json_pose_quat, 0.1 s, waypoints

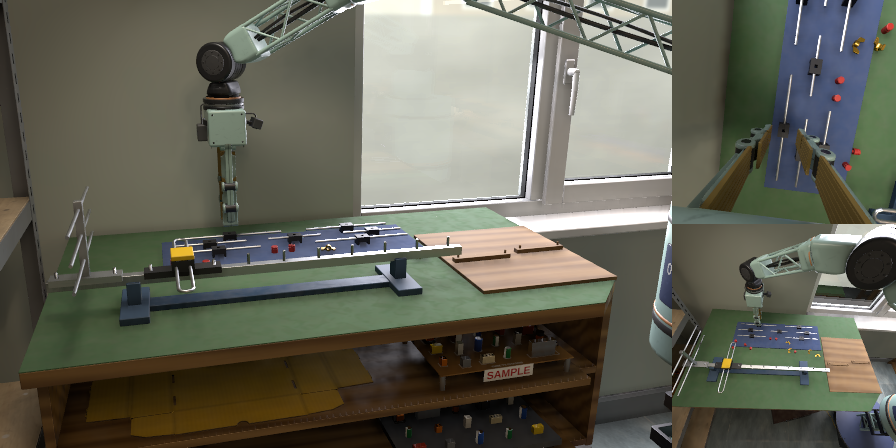R 932 -528 879, 0 0 -100, -3 100 0, 49. Base. Camera 1046 933 1293, -23 -93 -29, -97 24 0
{"arm": {"position": [0.932, -0.528, 0.879], "rotation": [0.001, 0.013, -1.000, -0.001], "gripper": 0.049}, "base": [0.000, 0.000, 0.000]}

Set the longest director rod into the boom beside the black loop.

{"arm": {"position": [0.932, -0.528, 0.851], "rotation": [-0.001, 0.016, -1.000, -0.002], "gripper": 0.040}}
